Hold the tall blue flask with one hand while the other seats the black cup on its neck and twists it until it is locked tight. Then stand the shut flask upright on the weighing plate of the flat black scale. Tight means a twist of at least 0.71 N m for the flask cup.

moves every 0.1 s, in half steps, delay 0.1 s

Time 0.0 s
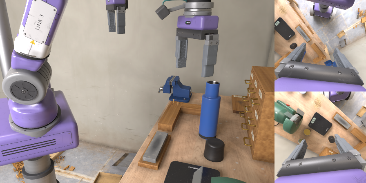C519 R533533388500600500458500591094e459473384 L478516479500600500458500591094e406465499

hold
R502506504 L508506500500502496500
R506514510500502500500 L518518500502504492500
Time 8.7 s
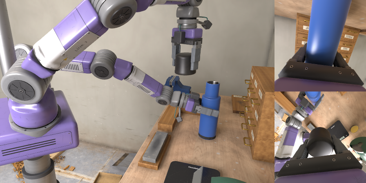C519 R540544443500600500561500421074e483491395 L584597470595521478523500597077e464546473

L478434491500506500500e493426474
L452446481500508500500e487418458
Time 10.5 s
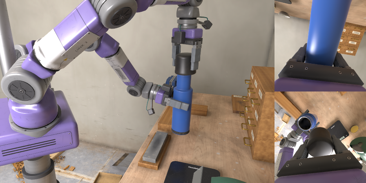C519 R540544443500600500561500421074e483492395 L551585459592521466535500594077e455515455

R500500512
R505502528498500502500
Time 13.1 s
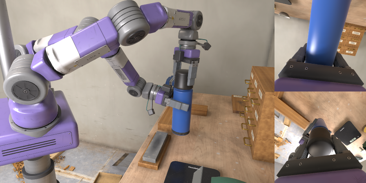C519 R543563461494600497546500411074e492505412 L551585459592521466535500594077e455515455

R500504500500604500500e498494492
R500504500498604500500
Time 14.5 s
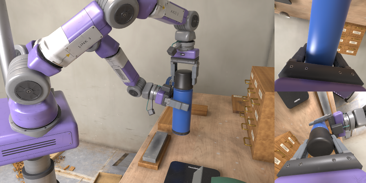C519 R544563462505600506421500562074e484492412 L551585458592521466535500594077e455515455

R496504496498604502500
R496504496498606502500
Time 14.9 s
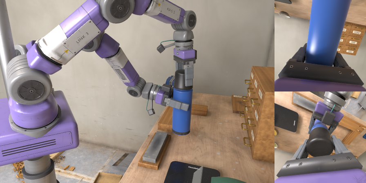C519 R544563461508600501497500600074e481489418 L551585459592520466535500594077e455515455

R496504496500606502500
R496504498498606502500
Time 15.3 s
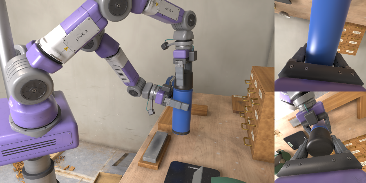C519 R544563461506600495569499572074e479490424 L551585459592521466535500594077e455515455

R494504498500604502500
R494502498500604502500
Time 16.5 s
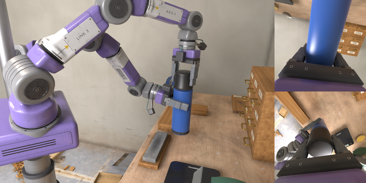C519 R543564461494600495570501429074e480494431 L551585458591521463538500593077e456516456

L500498502500494500518
hold
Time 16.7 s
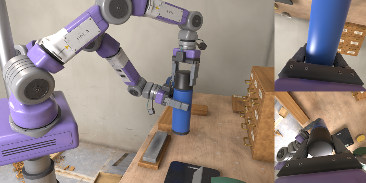C519 R543564461495600495570500429074e480494431 L551585458591521463537500593077e456516456

hold
hold
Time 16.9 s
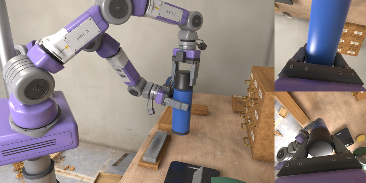C519 R543564461494600495570500428074e480494431 L551585458591521463538500593077e456516456

R498498500500506500500
hold
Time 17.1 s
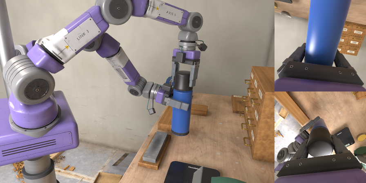C519 R543565461494600495568501426074e480494431 L551584459591520465536500593094e455515455

R502492500 L494504500
R514486494 L484502504
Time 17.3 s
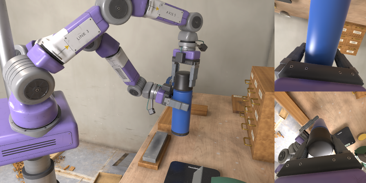C519 R543565461494600495567501426074e480494431 L551584459592520465535500594094e455515455

R526480483 L470500511
R525476455 L450498519
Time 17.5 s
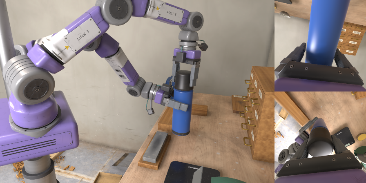C519 R545563460494600495568501426074e482496431 L549585459592521466535500594094e455514455

R516476426 L435496524
R498476402 L429480524e482464494
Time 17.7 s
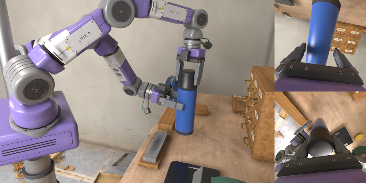C519 R548561454494600495568501426074e482494427 L543585462592521466535501594094e453511455

R481482392 L435466522e478460495
R475490391 L452466515
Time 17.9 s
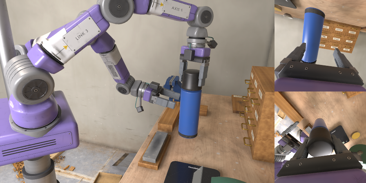C519 R547559443495600495568500426074e479488420 L535582464592521466535500594094e451506454

R477496393 L472476511
R477500393 L488486504500500500500
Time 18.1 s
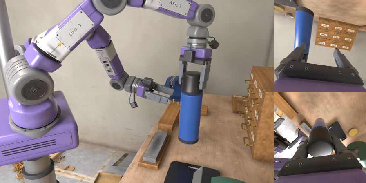C519 R545559433495600496568500426073e477486416 L531579466592521466535500594094e450505454

R477502391 L496496502
R475502391
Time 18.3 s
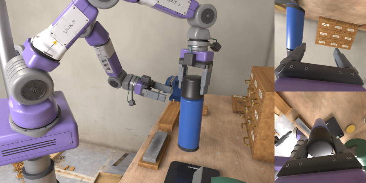C519 R543559422495600496568500426073e475482410 L530577466592521466535500594094e449503455

R477506397
R482522412500500500500
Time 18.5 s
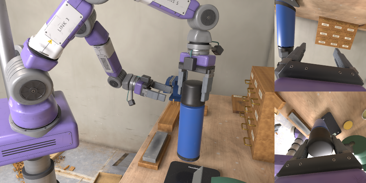C519 R540560409495600496568500426073e472480404 L530577466592521466535500594094e449503455

R486538432
R491540462e506504480
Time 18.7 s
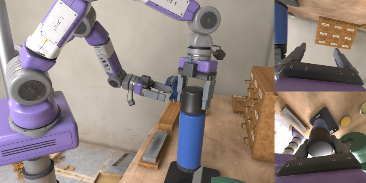C519 R538563399495600496568500426073e471479399 L530577466592521466535500594094e449503455

R496530488
R500522502
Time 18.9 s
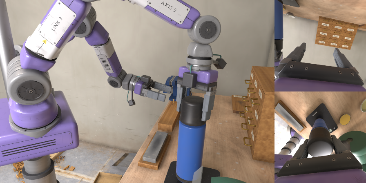C519 R537569394495600495568500426073e472479397 L530577466592521466535500594094e449503455

R500514502
R498506500
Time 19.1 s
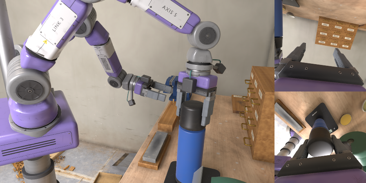C519 R537571394495600496568500426073e473480397 L530577466592521466535500594094e449503455

R498500500
hold
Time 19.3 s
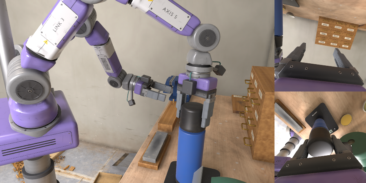C519 R537571394495600496568500426074e473480397 L530577466592521466535500594094e449503455

hold
R500504500500500500521
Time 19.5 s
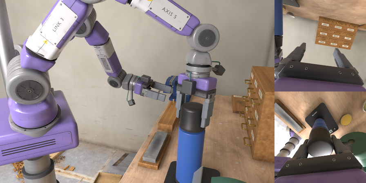C519 R537571394495600496568500426074e473480397 L530577466592521466535500594094e449503455

hold
hold
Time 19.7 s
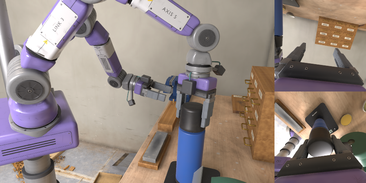C519 R537571395495600495568500426074e473480397 L530577466592521466535500594094e449503455

hold
R500500500
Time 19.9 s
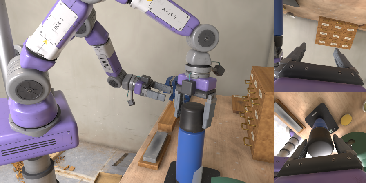C519 R537572394495600495568500426092e473480397 L530577466592521466535500594094e449503455

hold
R498496500
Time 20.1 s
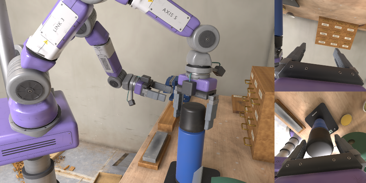C519 R537572394495600495568500426094e473480397 L530577466592521466535500594094e449503455

R496484496
R488470490
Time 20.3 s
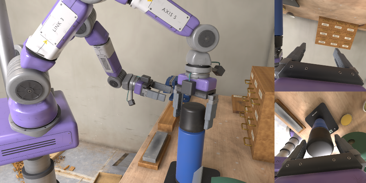C519 R537571394495600496568500426094e472479397 L530577466592521466535500594094e449503455

R474450483
R458436481
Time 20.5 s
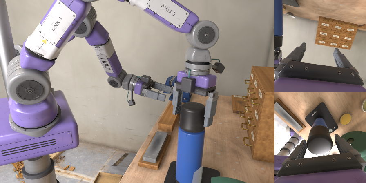C519 R536569393495600495568500426094e470478396 L530577466592521466535500594094e449503455

R442438487
R434450494
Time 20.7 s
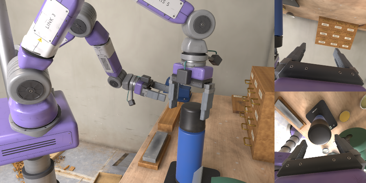C519 R531562391495600496568500426094e465475393 L530577466592521466535500594094e449503455

R444464497
R464478499
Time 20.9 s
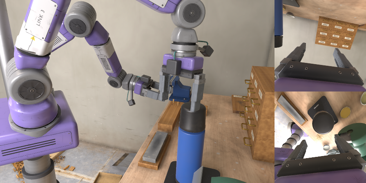C519 R522555390495600496568500426094e454470388 L530577466592521466535500594094e449503455

R482490498
hold
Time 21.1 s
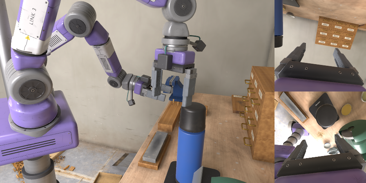C519 R519553390495600496568500426094e451469387 L530577466592521466535500594094e449503455

hold
hold
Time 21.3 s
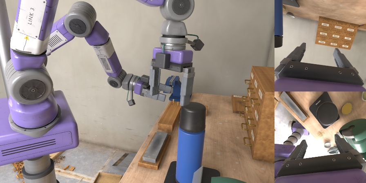C519 R519553390495600496568500426094e451469387 L530577466592521466535500594094e449503455

hold
hold
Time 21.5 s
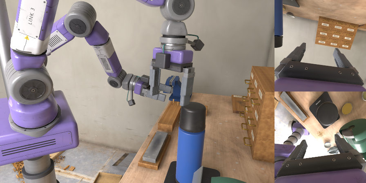C519 R519553390495600496568500426094e452469387 L530577466592521466535500594094e449503455

hold
hold
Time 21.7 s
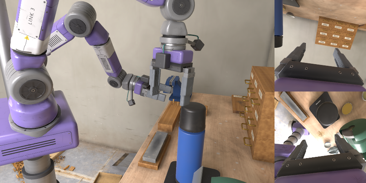C519 R519553390495600496568500426094e452469387 L530577466592521466535500594094e449503455

hold
hold
